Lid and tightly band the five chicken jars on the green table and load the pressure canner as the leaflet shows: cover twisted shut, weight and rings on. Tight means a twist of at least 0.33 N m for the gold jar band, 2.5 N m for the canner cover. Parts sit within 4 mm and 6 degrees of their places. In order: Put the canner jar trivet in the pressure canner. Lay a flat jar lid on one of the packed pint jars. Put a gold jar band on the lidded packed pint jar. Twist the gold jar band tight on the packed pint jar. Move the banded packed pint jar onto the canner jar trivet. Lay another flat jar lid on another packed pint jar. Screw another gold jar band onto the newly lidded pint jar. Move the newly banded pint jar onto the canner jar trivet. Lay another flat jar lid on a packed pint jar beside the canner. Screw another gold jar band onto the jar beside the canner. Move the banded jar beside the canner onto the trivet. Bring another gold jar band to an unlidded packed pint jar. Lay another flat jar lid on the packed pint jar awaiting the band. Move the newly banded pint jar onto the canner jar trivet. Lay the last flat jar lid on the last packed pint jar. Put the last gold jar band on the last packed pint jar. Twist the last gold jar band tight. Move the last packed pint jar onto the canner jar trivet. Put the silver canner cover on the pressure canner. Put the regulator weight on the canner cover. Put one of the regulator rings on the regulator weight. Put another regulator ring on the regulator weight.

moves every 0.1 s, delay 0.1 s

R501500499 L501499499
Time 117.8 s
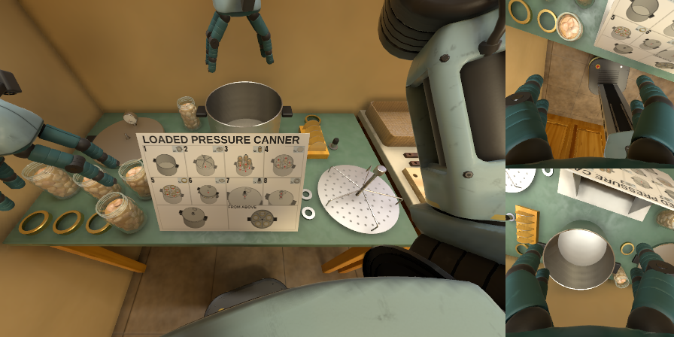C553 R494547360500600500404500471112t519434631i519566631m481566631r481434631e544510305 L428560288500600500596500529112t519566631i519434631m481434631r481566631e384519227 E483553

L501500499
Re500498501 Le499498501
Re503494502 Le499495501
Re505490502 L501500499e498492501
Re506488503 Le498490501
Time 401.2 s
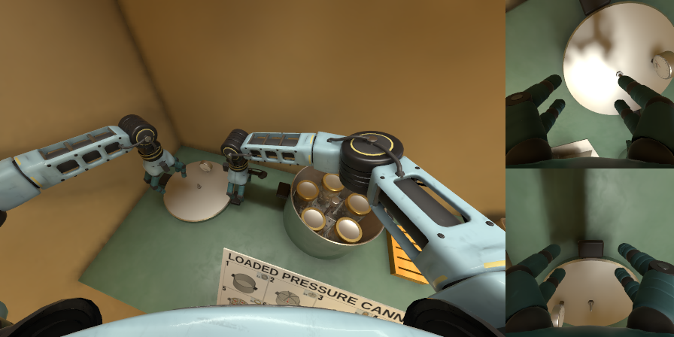C553 R490647337500600500472500404071t518456631i519543631m481543631r481457631e554568301 L429636339500600500565500576069t518543631i519457631m481458631r481543631e388566276 E500553

R501515498 L494520523500495500500
R500518497 L492530532500492500500
R500518497 L490538536501491501500
R500514497 L490540535501492501500
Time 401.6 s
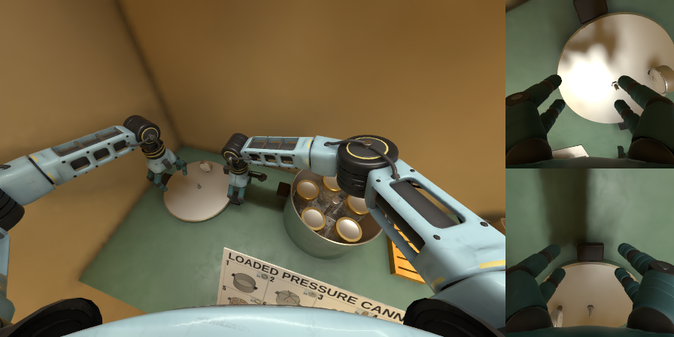C553 R490653336500600500472500404071t518456631i519543631m481543631r481457631e552571300 L427643347501600499560500580069t518543631i519457631m481458631r481543631e394570282 E500553

R501509498 L492534526501494501500
R501504498 L495525518501496501500
L498514509502497501500
hold
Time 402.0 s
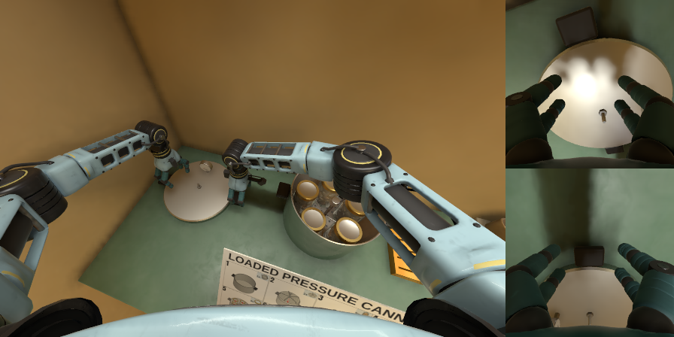C553 R490656336500600500472500404071t518456631i519543631m481543631r481457631e552573299 L424655356500600498555501584069t518543631i519457631m481458631r481543631e402575287 E500553

hold
L500499499501500500500
hold
L501499499
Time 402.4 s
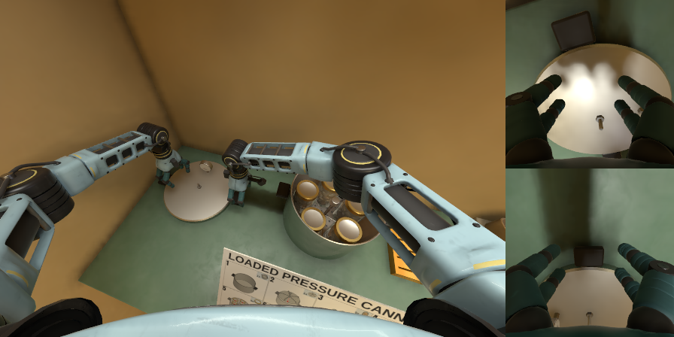C553 R490656336500600500472500404071t518456631i519543631m481543631r481457631e552573300 L424656356500600500554500584069t518543631i519457631m481458631r481543631e402575287 E500553

hold
hold
R502499499
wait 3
R502507499
R501516499
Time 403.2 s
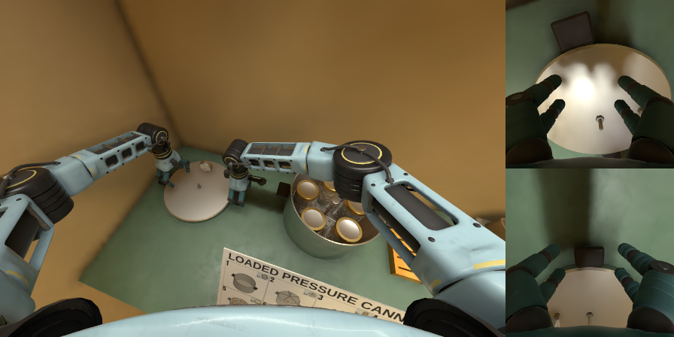C553 R490656336500600500472500404071t518456631i519543631m481543631r481457631e552573299 L424656356500600500554500584069t518543631i519457631m481458631r481543631e402575287 E500553

R501527499
R501532499t500502500i500499500m500498500r500502500
R501528499t500506500i500493500m500493500r500507500
R501519498t500502500i500499500m500499500r500501500
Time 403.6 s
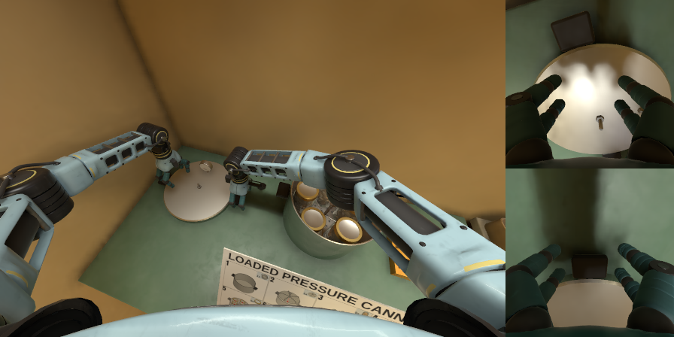C553 R490666336500600499472500404067t518459631i519542631m481541631r481459631e548578297 L424656356500600500554500584069t518543631i519457631m481458631r481543631e402575287 E500553

R501510498i500499500
Rm500502500r500498500
Ri500501500
Rt500507500i500494500m500494500r500506500
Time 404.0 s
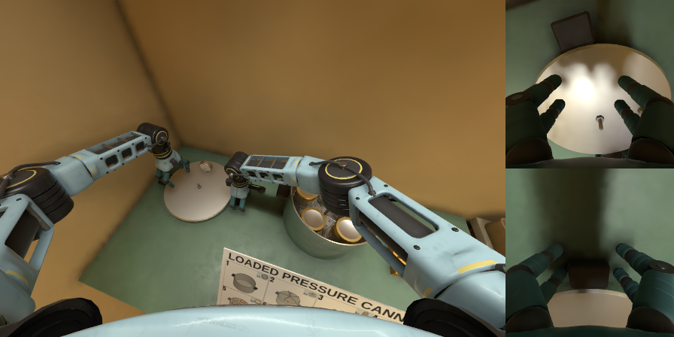C553 R490669336500600500472500404065t518459631i519540631m481541631r481459631e546580296 L424656356500600500554500584069t518543631i519457631m481458631r481543631e402575287 E500553

Rt500513500i500488500m500488500r500512500
Rt500513500i500488500m500488500r500512500
Rt500500501i500499500m500499500r500501500
Rt500502500i500494499m500492499r500510499
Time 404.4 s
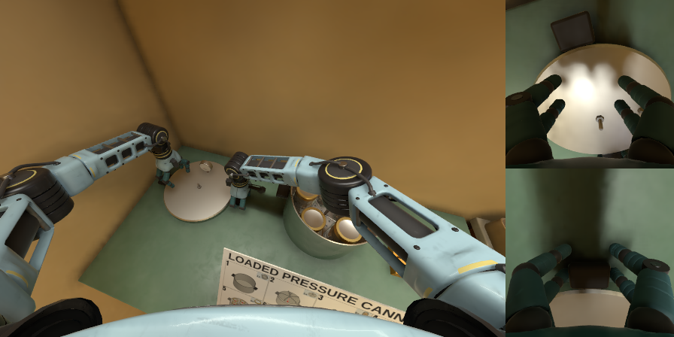C553 R490669336500600500472500404044t518471631i519531631m481534631r481465631e547580296 L424656356500600500554500584069t518543631i519457631m481458631r481543631e402575287 E500553

Rt500510497i500482495m500479495r500523495
Rt500521493i500468488m500465488r500536488
Rt500518493i500471488m500464487r500538486
Rt500508497i500485494m500467489r500535488
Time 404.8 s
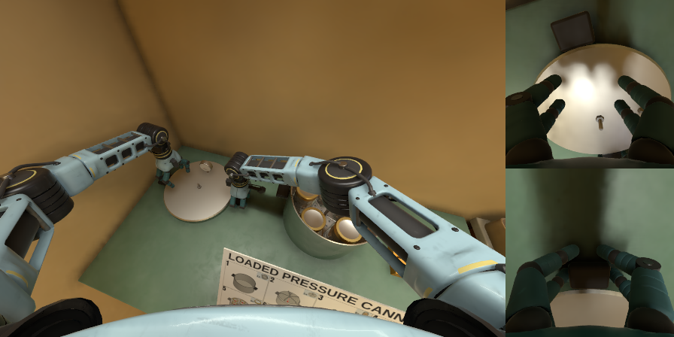C553 R490669336500600500472500404000t518488625i519503621m481532631r481466631e547580296 L424656356500600500554500584069t518543631i519457631m481458631r481543631e402575287 E500553

Rt500487506i500520508m500493500r500508500
Rt500487506m500492500r500510500
Rt500489505m500491500r500512500
Rt500496501m500489500r500514499
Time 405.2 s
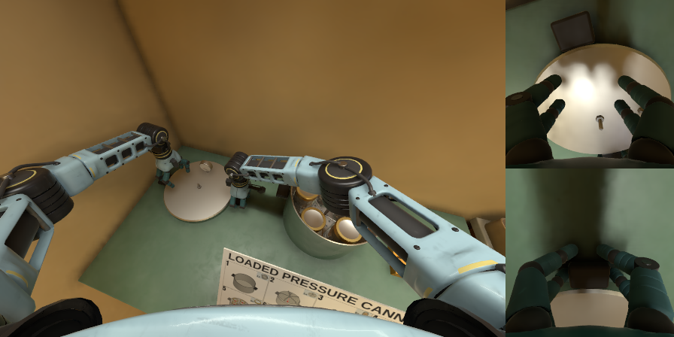C553 R490669336500600500472500404030t518476631i519522630m481533632r481465632e547580296 L424656356500600500554500584069t518543631i519457631m481458631r481543631e402575287 E500553

Ri500504501m500487499r500516498
Rm500486499r500517498
Rm500485498r500519497
Rm500484497r500520496
R502500497m500482497r500522496
R503500493500502500500m500481496r500523495
R506500487500504500500m500480495r500525494
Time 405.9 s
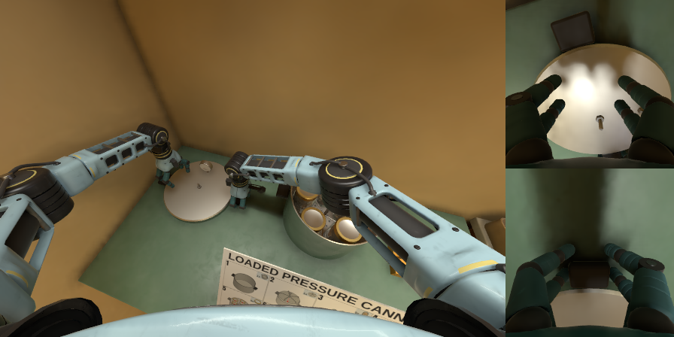C553 R490669336500600500471500404036t518474631i519525631m481532632r481466632e547580296 L424656356500600500554500584069t518543631i519457631m481458631r481543631e402575287 E500553

R510500479500506500500m500479495r500526494
R514500473500507500500m500479494r500528493
R516500469499508500500m500478494r500529492
R517500467499509500500m500476493r500530491
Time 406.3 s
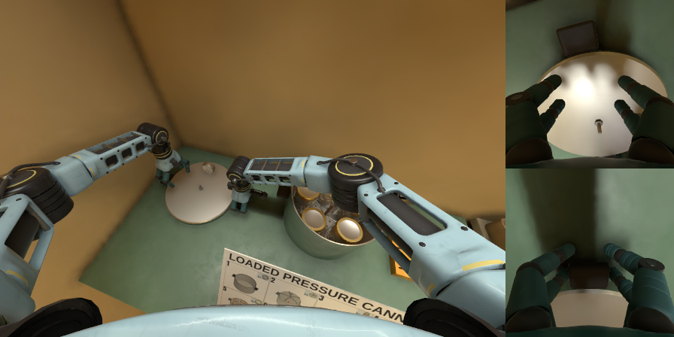C553 R493669329500600501465501406036t518474631i519526631m481532632r481466632e556578298 L424656356500600500554500584069t518543631i519457631m481458631r481543631e403575287 E500553

R517500466499509500500m500475493r500532491
R516500466499509500500m500474493r500533490
R516500466499508499500m500473492r500534489
R516500467499508499500m500472491r500535488
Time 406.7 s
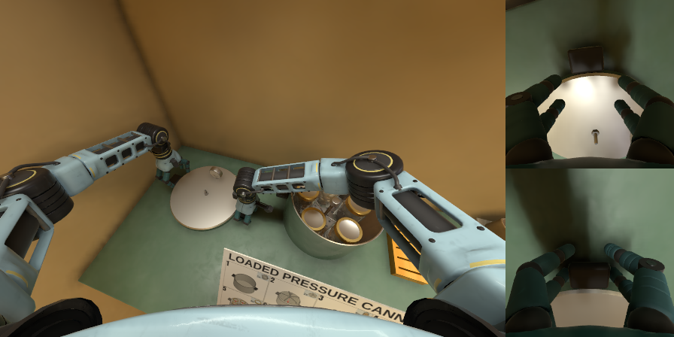C553 R498669317499600501454500411036t518474631i519526631m481532632r481466632e564577298 L424656356500600500554500584069t518543631i519457631m481458631r481543631e402575287 E500553

R515500468499507499500m500471491r500536488
R513500472499506500500m500470490r500537487
R511500478499505500500m500468490r500538486
R508500485m500467489r500539485
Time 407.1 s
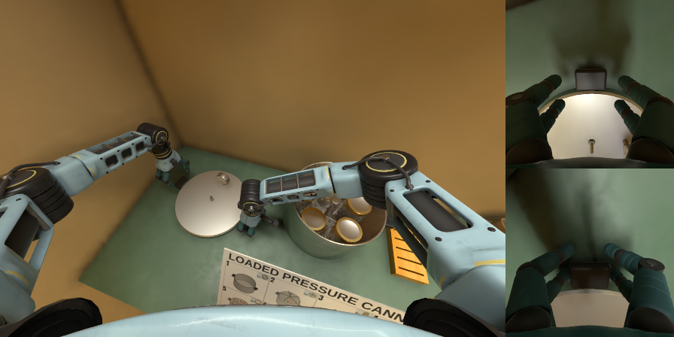C553 R502669308499600500447500415036t518474631i519526631m481533632r481467632e569577298 L424656356500600500554500584069t518543631i519457631m481458631r481543631e402575287 E500553

Rm500466489r500540485
Rm500465488r500541484
Rm500464487r500542483
Rm500463487
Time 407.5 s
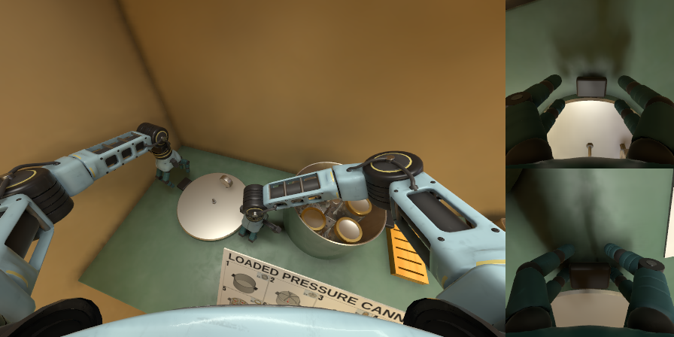C553 R502669307500600500446500416036t518474631i519526631m481533632r481467632e570578297 L424656356500600500554500584069t518543631i519457631m481458631r481543631e402575287 E500553

Rm500462486r500543482
Rt500492500i500508500m500468489r500537486
Rt500487500i500514500m500473491r500532489
Ri500512500m500474491r500531489
Rm500475492r500530490
R502499498m500476492r500528490
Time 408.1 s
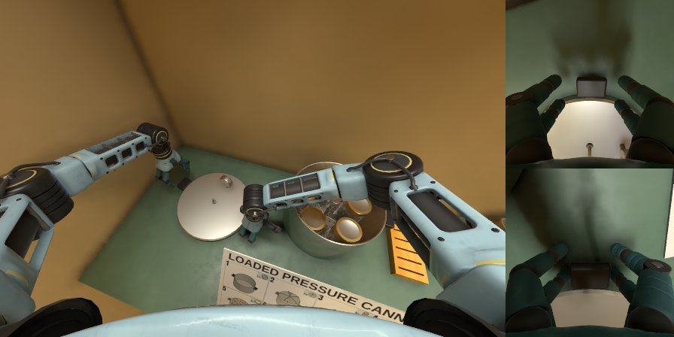C553 R502669306500600500446500416060t518462631i519537631m481534631r481468631e570578297 L424656356500600500554500584069t518543631i519457631m481458631r481543631e402575287 E500553

Rm500476493r500527491
Rm500477493r500525491
Rm500477494r500524492
Rm500478494r500523493
Rm500479495r500521494
Rm500480495r500520494
Rr500519495
Rm500481496r500518495
Rm500482496r500517496
Rm500483497r500516496
Rm500484497r500515497
Rm500485497r500513497
Rm500486498r500512497
Rm500487498r500511498
Rr500510498
Rm500488499r500509499
Rm500489499r500508499
Rm500490499r500507499
Rm500491499r500506499
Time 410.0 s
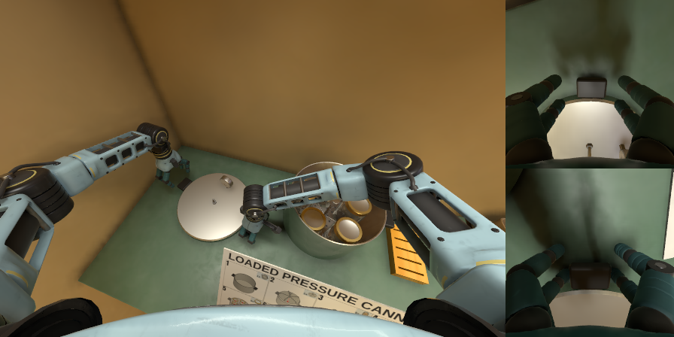C553 R502669306500600499446499416061t518461631i519538631m481534631r481466631e570578297 L424656356500600500554500584069t518543631i519457631m481458631r481543631e402575287 E500553

Rm500492499
R501499500500500498500m500493499r500505500
R501498500498500496500m500494500r500504500
R500498501496500492500m500495500r500503500
R499497502494500490500m500496500r500502500
R498497502492501487500r500501500
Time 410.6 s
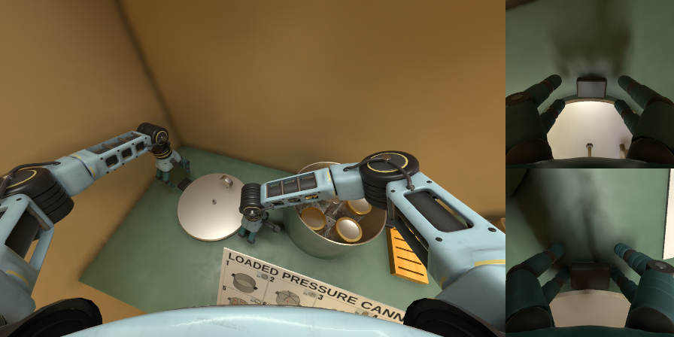C553 R502669307506600496446500416061t518461631i519538631m481535631r481466631e565578298 L424656357500600500554500584069t518543631i519457631m481458631r481543631e402575287 E500553

R497497502491501486500m500497499r500499500 L501500499
R497497502491500485500 L501506500
R496497501491500486500m500497499r500498500 L501515502500501500500
R496497501492500486500m500498500r500497500 L501526502
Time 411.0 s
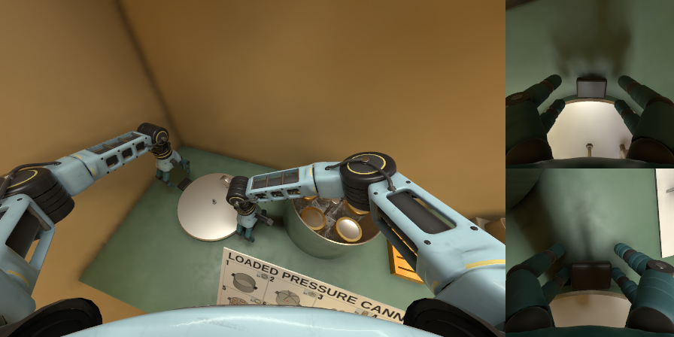C553 R502668307524596484446500416061t518461631i519538631m481536631r481465631e554579298 L424658357500600500554500584069t518543631i519457631m481458631r481543631e404576288 E500553

R496498501492501487500r500496500 L501532501t500499500r500499500
R497498501494501490500m500499500 L501528500t500494500i500507500m500507500r500492500
R498498500496500493500m500499500 L501519499t500497500i500503500m500502500r500497500
R500499499498500496500m500501500r500498500 L501509499t500493500i500510500m500510500r500490500
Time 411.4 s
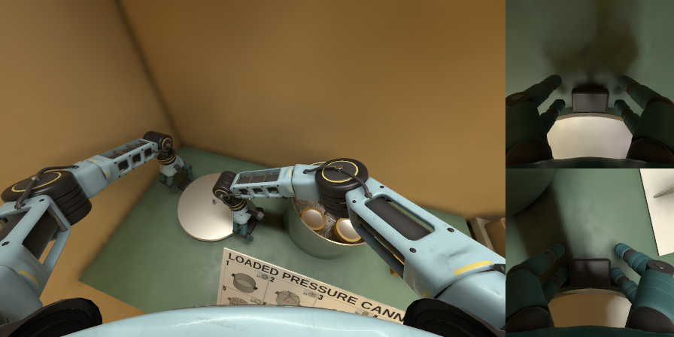C553 R501667307536590476445500416061t518461631i519538631m481536631r481462631e543581295 L424667357501600500555500584064t518540631i519460631m481460631r481540631e409581289 E500553

R501499499 Lt500501500i500499500m500499500r500501500
Rm500502500 Lr500502500
Rt500506500i500494500m500494500r500506500 Lt500494500i500506500m500506500r500494500
Rt500512500i500488500m500489500r500512500 Lt500497500i500505500m500505500r500495500
